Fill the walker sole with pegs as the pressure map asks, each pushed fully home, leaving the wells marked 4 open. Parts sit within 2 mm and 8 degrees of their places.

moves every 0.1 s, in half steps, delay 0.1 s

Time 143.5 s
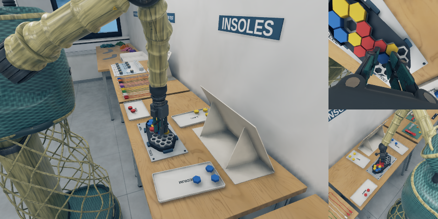C528 R494641465500600500574500433031e491485396

R498500501
hold
R500494500
R500488500498500501476
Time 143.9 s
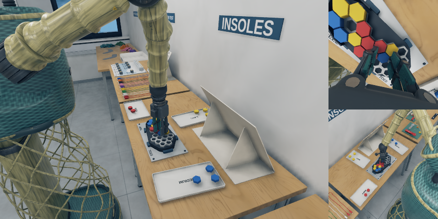C528 R494641465500600500574500433037e491485396

R498490501
hold
hold
R501500502
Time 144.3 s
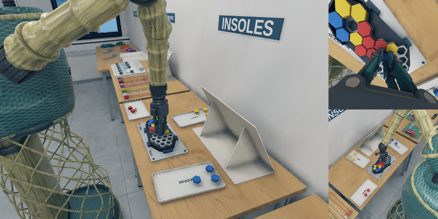C528 R494640465500600500574500433013e491484396

R500506500
R500510500e504512499
R500512500
R500510500
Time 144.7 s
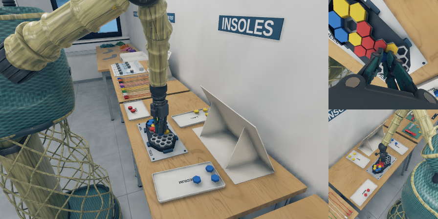C528 R494641465500600500574500433013e491485396

hold
hold
R501494502
R504482507
